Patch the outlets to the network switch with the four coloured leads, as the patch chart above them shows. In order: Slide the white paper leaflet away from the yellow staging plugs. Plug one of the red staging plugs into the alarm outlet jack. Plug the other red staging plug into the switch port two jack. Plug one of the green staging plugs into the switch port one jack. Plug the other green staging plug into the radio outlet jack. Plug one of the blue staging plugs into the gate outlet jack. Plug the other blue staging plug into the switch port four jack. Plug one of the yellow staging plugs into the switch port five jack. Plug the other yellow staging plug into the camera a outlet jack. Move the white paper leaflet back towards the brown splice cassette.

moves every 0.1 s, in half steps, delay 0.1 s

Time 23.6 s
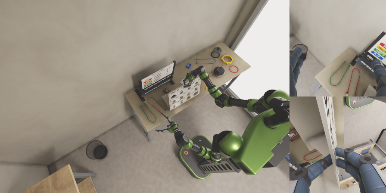C563 R597854454472584454550472418000t500488643i512502645m488501645e670832400 L525823348420539546537472588126t500575645i512426647m488426647e634849282

R526446473500508500500
R530458479500516500500t500531480m500473482
R537474489500526500500
R539486497500532500500
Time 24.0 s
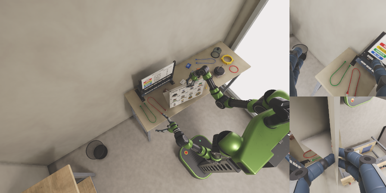C563 R602845450469584456544472415000t500489643i512502645m488501645e672834398 L525823348420539546537472588126t500575645i512426647m488426647e634849282

R540496499498534499500
R540498499498536499500
R540498499500536500500
R540498499500536500500
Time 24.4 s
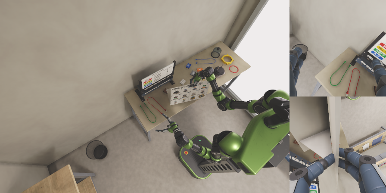C563 R608845450460584463524471407000t500489643i512502645m488501645e676838394 L525823348420539546537472588126t500575645i512426647m488426647e634849282

R539498501500536500500
R540498499500536500500i500471480m500472481
R540498499500538500500
R540498499500538500500
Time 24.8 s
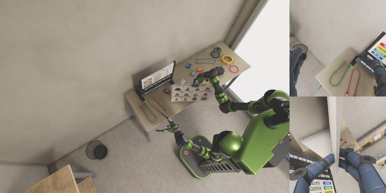C563 R614845450453584472506471404000t500489643i512502645m488501645e681841389 L525823348420539546537472588126t500575645i512426647m488426647e634849282

R540498499500536500500
R540498499500536500500
R540498499501536498500
R540498499501536498500
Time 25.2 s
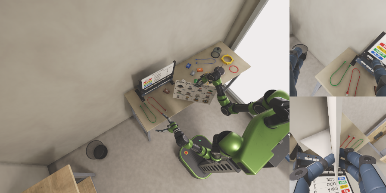C563 R622845451447584485481471406000t500489643i512502645m488501645e685844385 L525823348420539546537472588126t500575645i512426647m488426647e634849282

R538498499500536500500
R538498500500536500500t500530481m500472480
R538498499500538500500
R540498499500538500500
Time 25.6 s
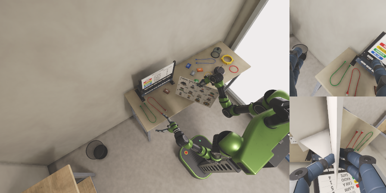C563 R629845452446584497460471413000t500489643i512502645m488501645e688846380 L525823348420539546537472588126t500575645i512426647m488426647e634849282

R540498499500536500500
R538498500500536500500
R534498499501534498500
R530500499501530498500
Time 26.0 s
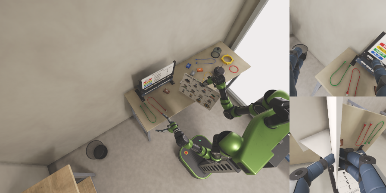C563 R635845452446584510441471424000t500489643i512502645m488501645e690847377 L525823348420539546537472588126t500575645i512426647m488426647e634849282

R523500498500522500500
R516502499500514500500
R510510498
R504520497
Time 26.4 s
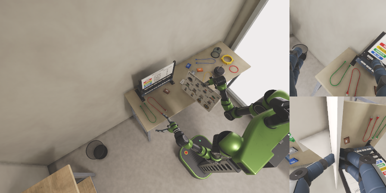C563 R639846453448584517432471432000t500489643i512502645m488501645e692848374 L525823348420539546537472588126t500575645i512426647m488426647e634849282

R501530498
R501534498
R504536500
R509534504
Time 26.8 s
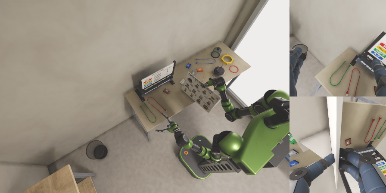C563 R639851453448584517432472433000t500489643i512502645m488501645e693849372 L525823348420539546537472588126t500575645i512426647m488426647e634849282

R516528512t500530482i500470479m500471479
R524522518
R530518526
R534520530
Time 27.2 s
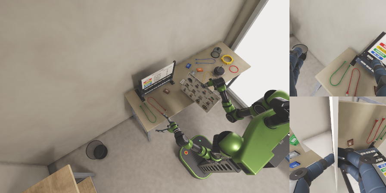C563 R642856456448584517432472433000t500488643i512502645m488501644e695849370 L525823348420539546537472588126t500575645i512426647m488426647e634849282

R534522532
R534524532
R532526531
R529524527m500473481
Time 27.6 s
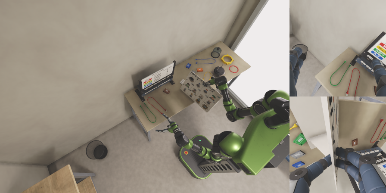C563 R649859462448584517432471433000t500488643i512502645m488500644e696849371 L525823348420539546537472588126t500575645i512426647m488426647e633849282

R522520519
R514514511
R507508503
hold
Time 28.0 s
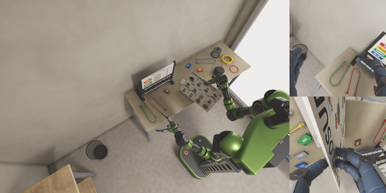C563 R652861465448584517432471433000t500487643i512502645m488500643e697849372 L525823348420539546537472588126t500575645i512426647m488426647e633849282

hold
L500500500
R500504500
Rt500525487i500476485m500480487 L500498500
Rt500509497i500491496m500493497 L501484503500500504500
R500502500t500499500i500501500m500501500 L501466507503502508500
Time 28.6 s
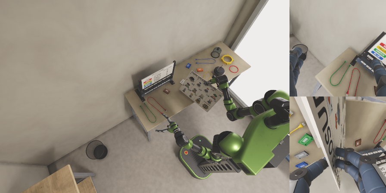C563 R652861465448584517432471433000t500487644i512502645m488500644e697849372 L525823348420539546537472588126t500575645i512426647m488426647e633849282

R500500500t500498500i500502500m500502500 L498442519506506514500
Rt500497500i500503500m500503500 L498426532507508519500
R498498499t500497500i500504500m500504500 L509428551507514519500
R500496500t500486500i500520500m500520501 L524440565506520514500
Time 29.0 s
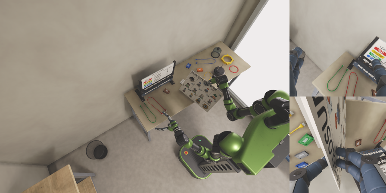C563 R653862466448584517432471433002t500484644i512505645m488502644e697849373 L524814351419532549542473587126t500575645i512426647m488426647e629850284

R504490500t500479500i500522501m500523502 L547464572505524509500
R510480503t500482501m500520502 L566488570503526504500
R517462511t500493501m500512502 L578514560499526497500
R524442518t500503501 L579536547495524491500
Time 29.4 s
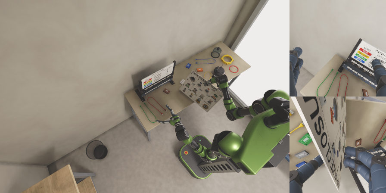C563 R653860466448584517432472433040t500466645i512524646m488522646e697849373 L531807364424525560554474580126t500575645i512426647m488426647e624850284

R530428526t500507500 L573558529491518487500
R531424528m500501500 L562570514490514484500
R526436524t500503500 L542566505489508486500
R519452516 L524552501493506488500
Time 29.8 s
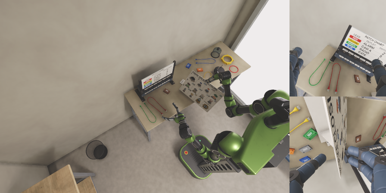C563 R657849470448584517432472433041t500470645i512527646m488527647e695847381 L544815371434533567561473574126t500575645i512426647m488426647e629849279

R510472507 L510530498
L504514497
hold
R502498496
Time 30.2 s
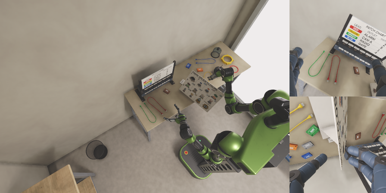C563 R660843473448584517432472433040t500471645i512527646m488528647e695845387 L548822372437539568562472573126t500575645i512426647m488426647e632849276

hold
Lt500494500i500505500m500505500
R501498498 Lt500486502i500511502m500511502
Lt500467505i500530506m500530506
Lt500454503i500531505m500531505
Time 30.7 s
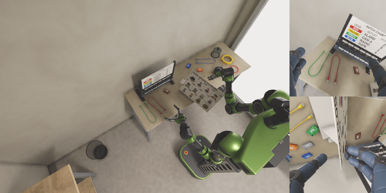C563 R660843473448584517432472433040t500471645i512527646m488528647e695845387 L548823372437539568562472573115t500566647i512433648m488433648e632849276

Lt500455498i500531502m500531502
Lt500467495i500522499m500531498
Li500516497m500531495
Li500513496m500530492
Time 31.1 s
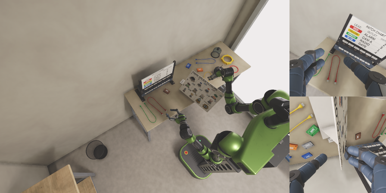C563 R660843473448584517432472433040t500471645i512527646m488528647e695845387 L547823372437539568562472573030t500517647i512468651m488472651e632849276

Li500509496m500528489
Lm500527487
Lm500524485
Lm500517486
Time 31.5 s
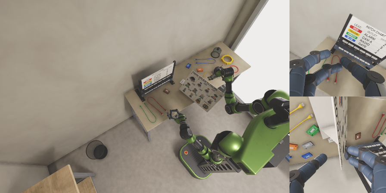C563 R660843473448584517432472433040t500471645i512527646m488528647e695845387 L547823372437539568562472573004t500513645i512479647m488505639e632849276

Lm500512488
Lm500510488
Lm500509488
Lm500509488
